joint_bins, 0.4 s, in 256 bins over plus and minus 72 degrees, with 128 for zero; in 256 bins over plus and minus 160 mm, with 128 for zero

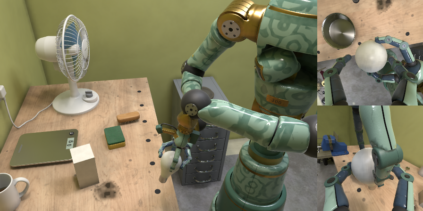R joints -15 37 -25 118 112 27 -10, 369 -163 194, 99 14 -5, 15 -96 23, 49, tips 0 -32 97, 0 28 97. L joints 65 -4 -79 80 -127 83 -70, 370 -157 205, 19 -20 -96, -86 -50 -7, 60, tips 0 35 96, 0 -35 97. Torso joints 523. Camera 788 104 717, -66 -48 -57, -59 81 0

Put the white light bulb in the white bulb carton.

128 128 128 128 128 128 128 105 128 128 128 128 128 128 128 128 128 128 128 128 128 154 128 132 128 128 131 128 128
